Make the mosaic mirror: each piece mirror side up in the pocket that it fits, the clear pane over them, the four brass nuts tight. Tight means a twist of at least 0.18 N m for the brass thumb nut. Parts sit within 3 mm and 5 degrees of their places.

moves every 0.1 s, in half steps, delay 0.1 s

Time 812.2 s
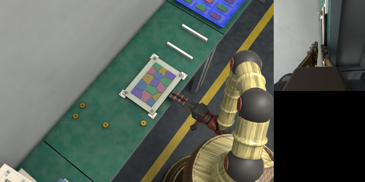C567 R535870395420503560502600498011e593769386

R510496491
R505498495
R503498497
hold
hold
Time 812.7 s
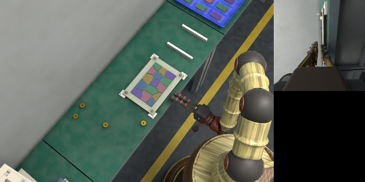C567 R537870394420503560502600498011e597769385

R498480499500500500526
R494460499500498500500
R480436493496486501500
R462424480488468503500
R443432458481444505500
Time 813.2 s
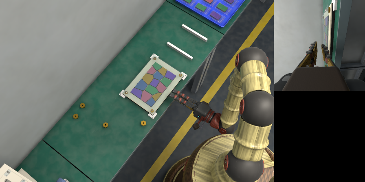C567 R534861393416504554502600495020e596760384

R432450438474426502500
R434462425469416493500
R446466421471414482500
R459468417477414473500
R470472419483416465500
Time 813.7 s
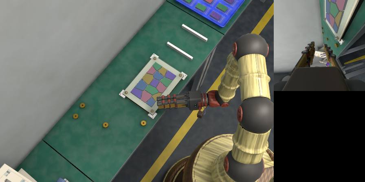C567 R517849376402517487520595477037e587735382

R480478427492420457500
R488484435503422452500
R495490446514426447500
R498496459524430447500
R498504476539436447500
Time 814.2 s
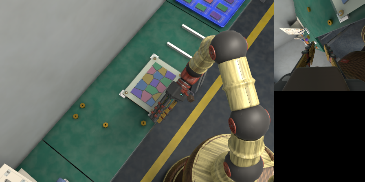C567 R513845359448553433566575507037e563713371

R494512491550440453500
R483520504563446462500
R469526516572452474500
R450530522576456490500
R438534525575460502500
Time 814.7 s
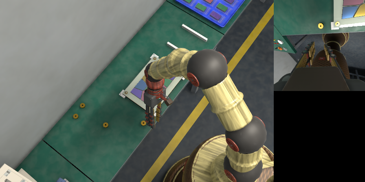C567 R508851360502592462566527570037e544699347

R443542520560470510500
R455548511540478511500
R477544506520488507500
R492530502
R502514500
